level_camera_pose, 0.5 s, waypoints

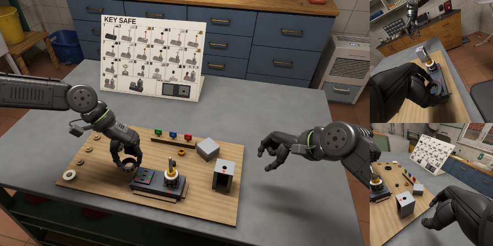R 194 496 390, -40 91 -7, -19 0 98, 19, tips 12 17 105, 13 61 105, 5 36 62, -8 34 55, -17 32 50. L -152 533 411, 0 95 -31, -100 -1 -1, 21, tips 12 -17 104, 13 -63 105, 5 -38 53, -8 -34 48, -18 -34 43. Base. Camera 638, 0 69 73, 100 1 0
R549624348460591493481500598019t500500500i500500500m500500500r500500500l500500500 L462633353500595469400499499021t500500500i500500500m500500500r500500500l500500500 B500500500

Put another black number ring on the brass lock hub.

Ri500499500 L476621351519595475420500440006t502484497i501515497l500499499
